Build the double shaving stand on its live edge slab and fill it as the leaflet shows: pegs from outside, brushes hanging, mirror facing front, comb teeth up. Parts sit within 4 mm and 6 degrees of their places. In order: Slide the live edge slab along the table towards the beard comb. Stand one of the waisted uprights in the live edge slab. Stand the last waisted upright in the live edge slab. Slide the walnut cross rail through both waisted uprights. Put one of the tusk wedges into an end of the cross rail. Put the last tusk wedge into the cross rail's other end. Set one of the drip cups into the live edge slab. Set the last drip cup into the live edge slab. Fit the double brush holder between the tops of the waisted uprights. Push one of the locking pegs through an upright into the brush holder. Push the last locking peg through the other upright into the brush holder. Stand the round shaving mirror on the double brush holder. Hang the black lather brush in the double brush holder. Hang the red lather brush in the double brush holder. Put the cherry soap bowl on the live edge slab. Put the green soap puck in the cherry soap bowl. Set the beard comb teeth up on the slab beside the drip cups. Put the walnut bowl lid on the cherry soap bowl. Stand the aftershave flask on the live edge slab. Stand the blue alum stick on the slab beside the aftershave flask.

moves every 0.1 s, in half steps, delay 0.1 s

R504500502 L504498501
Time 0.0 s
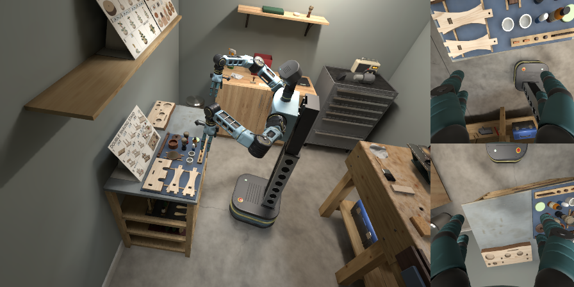C542 R524703616500600500470500405112t519434631i519566631m481566631r481434631e592662648 L516721499500600500529500596112t519566631i519434631m481434631r481566631e577683456

L516498498506504501500
L539498491516510504500
R504498501 L569502485522512503500
L597510480525512497500
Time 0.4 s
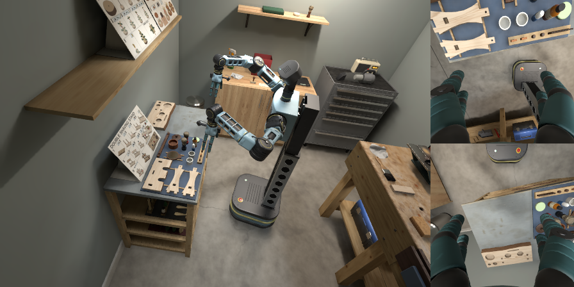C542 R524703616500600500470500404112t519434631i519566631m481566631r481434631e592662648 L521721498499600507534493594112t519566631i519434631m481434631r481566631e582690452

L616520479519510492500e568598470
L624528476509506489500e579592478
L617534467495500489500e583570484
L604540457485492494500e592542488
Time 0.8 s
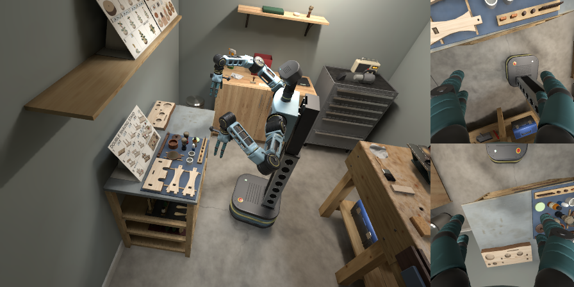C542 R524703616500600500470500405112t519434631i519566631m481566631r481434631e592662648 L542726493503599515537485592112t519566631i519434631m481434631r481566631e596707447

L579542452476488499500e586520491
L551536452473486503500e569504493
L527522465479490503500e541498497
L510512481
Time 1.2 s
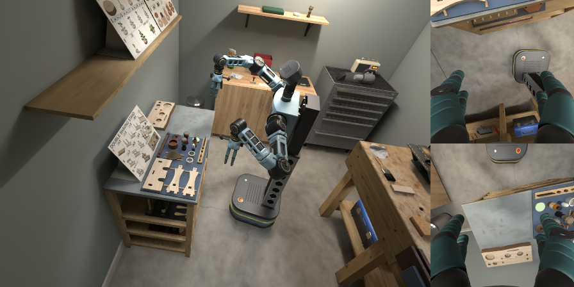C542 R524703616500600500470500405112t519434631i519566631m481566631r481434631e592662648 L552732485501600503531497595112t519566631i519434631m481434631r481566631e608710446

hold
hold
L504498501
hold
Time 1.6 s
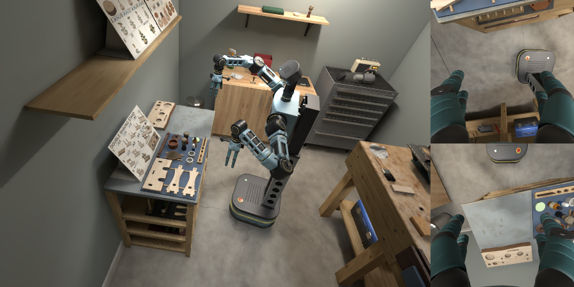C542 R524703616500600500470500404112t519434631i519566631m481566631r481434631e592662648 L552733484500600500530500596112t519566631i519434631m481434631r481566631e610710446

B502502501
B506509503
B511518507
B517527511
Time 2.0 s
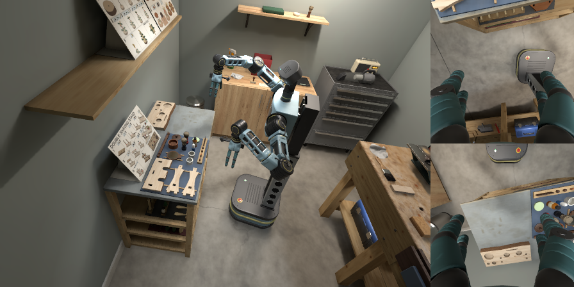C542 R521703613500600500471499404112t519434631i519566631m481566631r481434631e588662644 L550732481500600500529500596112t519566631i519434631m481434631r481566631e608710443

B522535514
B527542516
B530548518
B532552520
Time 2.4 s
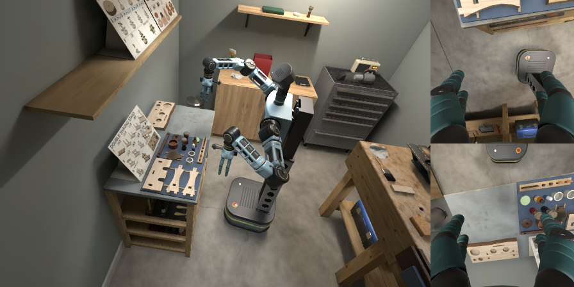C542 R505703595500600500475500403112t519434631i519566631m481566631r481434631e574662633 L540733465500600500525500597112t519566631i519434631m481434631r481566631e601710432

B534555522
B535557522
B535557522
B534555521
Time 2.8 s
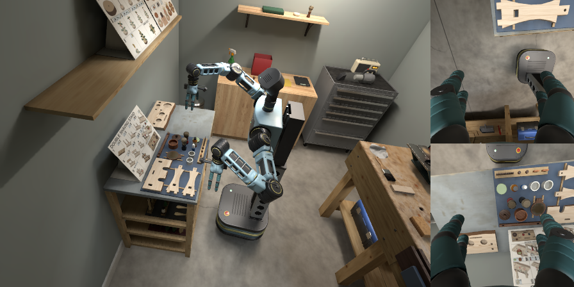C542 R482703567500600500482500402112t519434631i519566631m481566631r481434631e549662610 L525733439501600500518500598112t519566631i519434631m481434631r481566631e589710411

B533552520
B530547518
B526541516
B521534514
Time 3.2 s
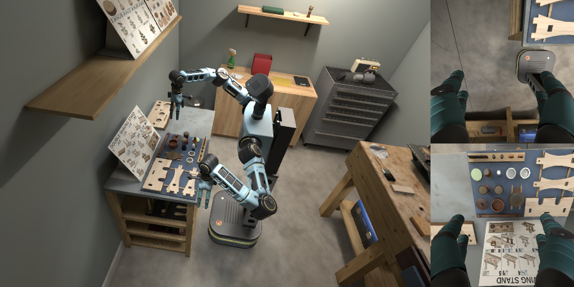C542 R461703537500600500488500401112t519434631i519566631m481566631r481434631e523662582 L512733412501600501512499599112t519566631i519434631m481434631r481566631e577710386

B516526511
B511518507
B506509503
hold
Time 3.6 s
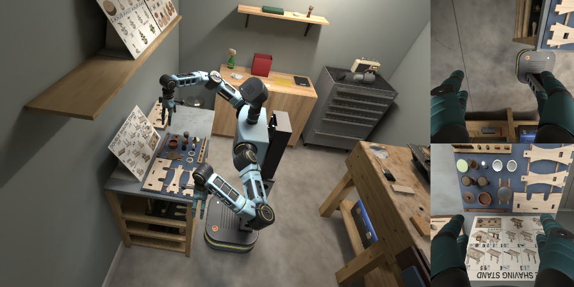C542 R454703526500600500490500400112t519434631i519566631m481566631r481434631e515662573 L509733403501600501510499600112t519566631i519434631m481434631r481566631e574710378

hold
hold
hold
hold
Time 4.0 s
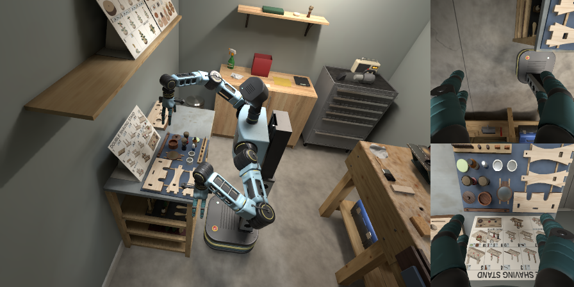C542 R454703527500600500490500400112t519434631i519566631m481566631r481434631e515662572 L509733403500600500510500600112t519566631i519434631m481434631r481566631e573710378

hold
hold
hold
R497502522500508512500t500508500i500492500m500492500r500508500
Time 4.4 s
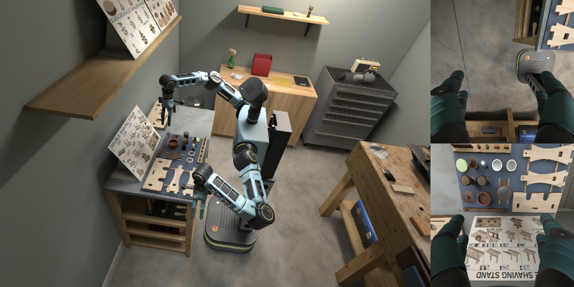C542 R454703527500600500490500400112t519434631i519566631m481566631r481434631e515662572 L509733403501600500510500600112t519566631i519434631m481434631r481566631e573710378

R489508541501518526500t500512500i500488500m500488500r500512500
R481514566499530542500t500511500i500489500m500489500r500511500
R477520582497536554500t500511499i500490499m500489499r500510499
R476528592494540562500t500511500i500489500m500489500r500511500e559488604
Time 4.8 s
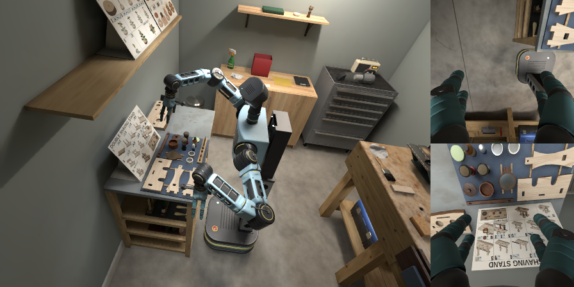C542 R451705534483598502478498402092t519446631i519554632m481554632r481446632e518660581 L509733403501600501510499600112t519566631i519434631m481434631r481566631e573710378

R476534594492540565500t500511500i500489500m500489500r500511500e564494597
R474540591490536565500t500511500i500488500m500488500r500512500e561504589
R474544589487534567500t500505500i500491500m500496500r500509500e554520584
R475548587485530569500t500504500i500496500m500496500r500504500e542546584
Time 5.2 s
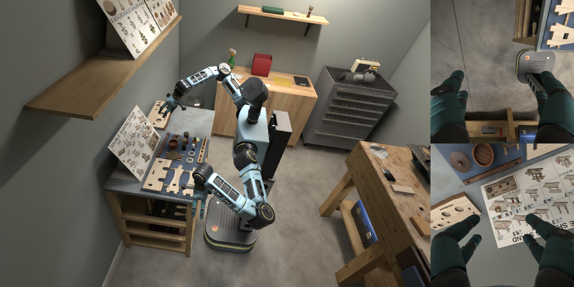C542 R445711551446584507459481411065t519460631i519542631m481541631r481458631e529659599 L509733403500600501510499600112t519566631i519434631m481434631r481566631e573710378

R475552587485526571500i500498500m500497500r500502500e531576585
R475554587487522573500t500508499i500489499m500488499r500511499e526600580
R473554587486518575500t500502500i500496500m500497500r500504500e523618572
R473556587488512577500t500499500i500501500r500499500e525624560
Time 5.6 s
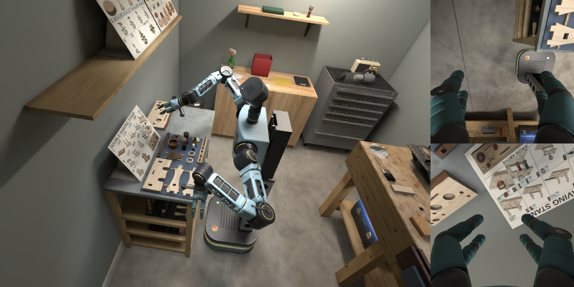C542 R440720567417555512459456420053t519466631i519535631m481535631r481466631e536670613 L509733403500600500510499600112t519566631i519434631m481434631r481566631e573710378

R470556589492506580500i500504500m500503500r500496500
R472558591498496580500
R472562591504486577500
R472566593518472567500
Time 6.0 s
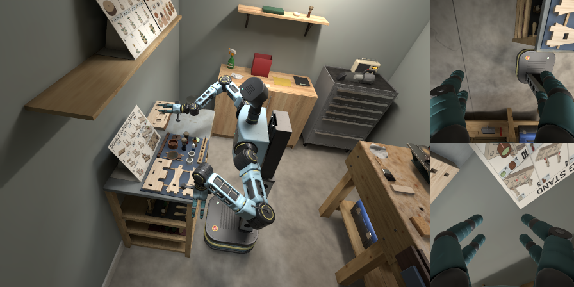C542 R433730584401505511488437423058t519463631i519537631m481537631r481463631e541695623 L509733403500600500510500600112t519566631i519434631m481434631r481566631e573710378

R472570595534460551500
R470572595548456520500e508542501
R470572595556458491500e504520501
R470568595555472465500e508504503
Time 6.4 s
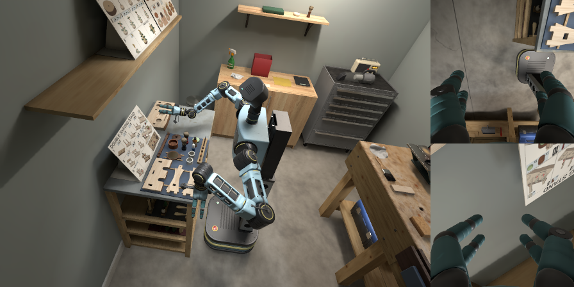C542 R428740598402486487518454413058t519463631i519537631m481537631r481463631e542703623 L509733403500600500510500600112t519566631i519434631m481434631r481566631e573710378

R470564593553488448500
R470560589548504440500
R471558581544514437500
R470556575540524439500
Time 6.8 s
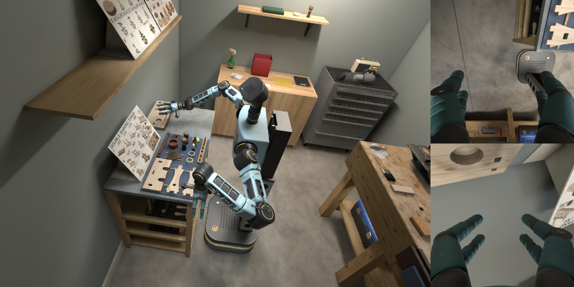C542 R423753613404522480515477404058t519463631i519537631m481537631r481463631e541702623 L509733403500600500510500600112t519566631i519434631m481434631r481566631e573710378

R473554567535528444500e459500475 Le498500502
R477546554528528453500e463516475 Le498500502
R485536538521522464500e469520476
R491522523513514479500e478512481
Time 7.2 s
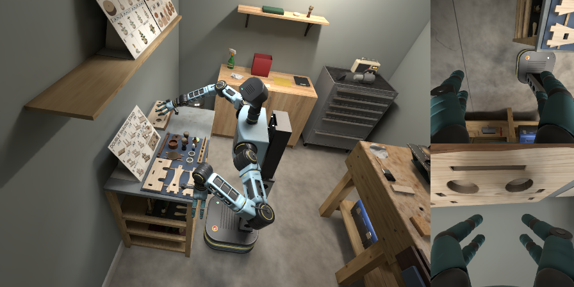C542 R419763625416554502495495400058t519463631i519537631m481537631r481463631e535700620 L509733403500600500510500600112t519566631i519434631m481434631r481566631e573711378

Re487506488
hold
hold
hold
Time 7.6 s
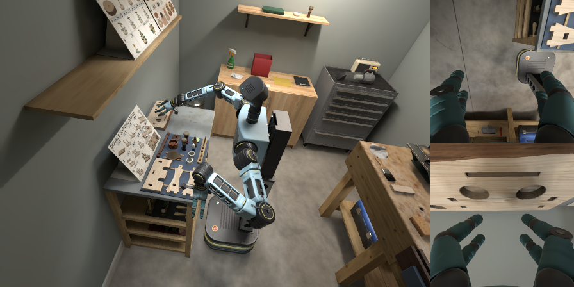C542 R418765627419559508490500400058t519463631i519537631m481537631r481463631e532702618 L509733403500600500510500600112t519566631i519434631m481434631r481566631e574710378

hold
hold
R502496498
hold
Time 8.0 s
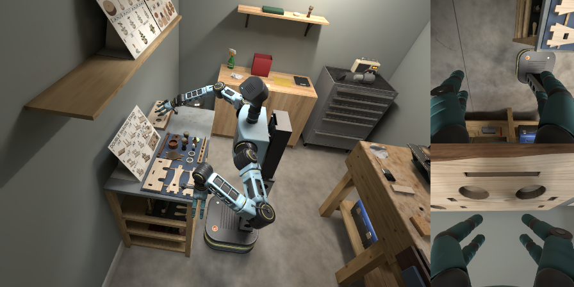C542 R418765627419559508490500400058t519463631i519537631m481537631r481463631e532702617 L509733403501600500510500600112t519566631i519434631m481434631r481566631e574710378

hold
hold
R504516499
R504534499
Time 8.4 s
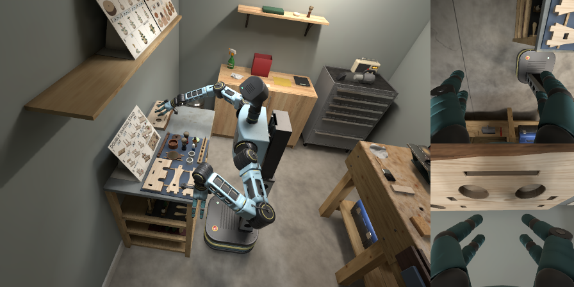C542 R418766627419559508490500400058t519463631i519537631m481537631r481463631e532702617 L509733403500600500510500600112t519566631i519434631m481434631r481566631e574710378

R502546498
R502546500
R502542498
R504534499
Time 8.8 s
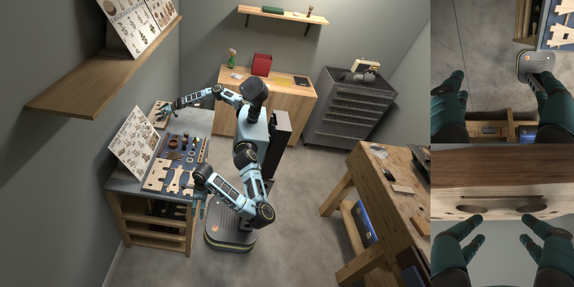C542 R418773627419558507491500400058t519463631i519537631m481537631r481463631e530705616 L509733403500600500510500600112t519566631i519434631m481434631r481566631e574710378

R504522501
hold
hold
Rt500506500i500494500m500494500r500506500
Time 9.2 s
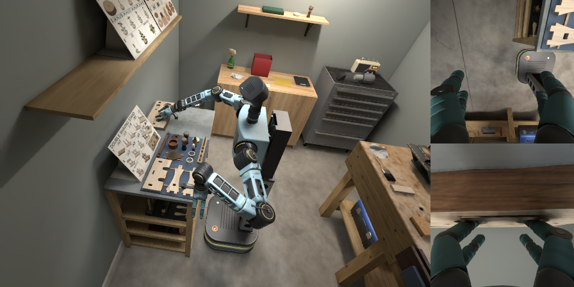C542 R418777627419558508491500400058t519463631i519537631m481537631r481463631e529708614 L509733403500600500510500600112t519566631i519434631m481434631r481566631e574710378

R502498498500500498500t500512500i500488500m500488500r500512500
Rt500512500i500488500m500488500r500512500
Rt500511500i500488500m500488500r500512500
Rt500506498i500491498m500491498r500509498
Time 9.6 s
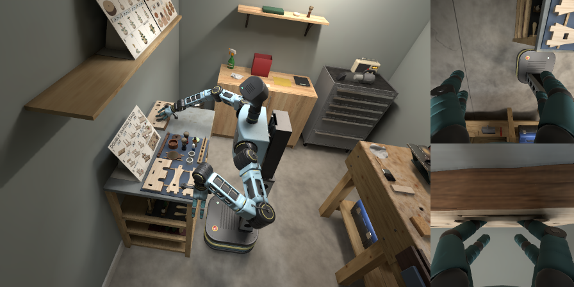C542 R418777627420559508490500400041t519471632i519529631m481527631r481473631e529708614 L509733403500600500510500600112t519566631i519434631m481434631r481566631e574710378

Rt500516494i500475491m500478492r500522492
Rt500526489i500462481m500468483r500532483
Rt500527489i500462481
R508498499t500531488i500459479m500481489r500519489
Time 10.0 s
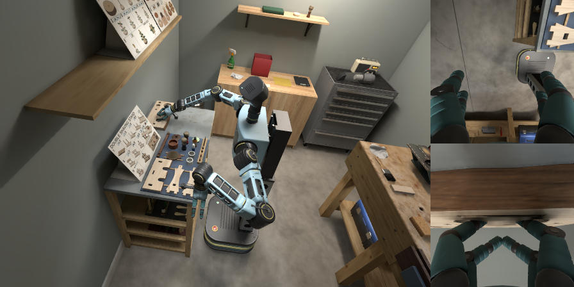C542 R418777627420559508491500400038t519472630i519527631m481505624r481494624e529708614 L509733403501600500510500600112t519566631i519434631m481434631r481566631e574710378

R529500496m500484491r500516491
R551500492500502500500t500530489i500459480
R569498493i500460480m500485491r500515491
R577498494
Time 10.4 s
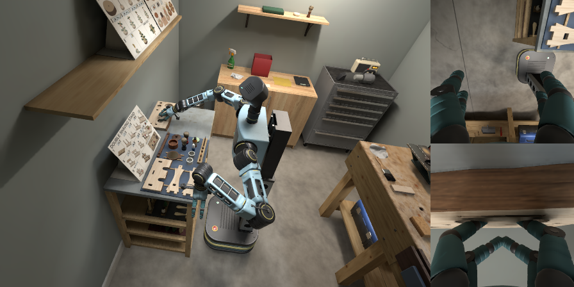C542 R424777625420559508490500400038t518473630i519527631m481505624r481495624e537710620 L509733403501600500510500600112t519566631i519434631m481434631r481566631e574710378

R579498494t500528489i500461481m500486492r500514492
R580498492
R580498492500502502500t500528490i500462482m500487493r500513493e575504530
R580498492e576506524
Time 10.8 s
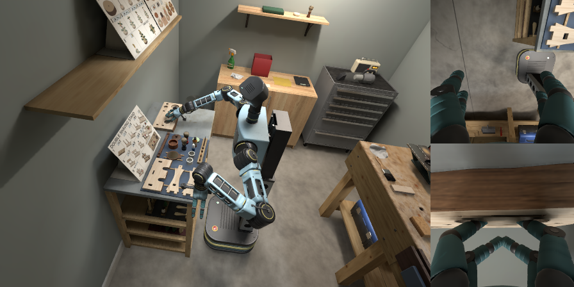C542 R438777624420559508489500401038t518473630i519527631m481505624r481494624e551711626 L509733403501600500510500600112t519566631i519434631m481434631r481566631e573710378

R582496492e572498521
R580496492t501527491i500462483e566490517
R571498493e557484513
R562498492e547488508
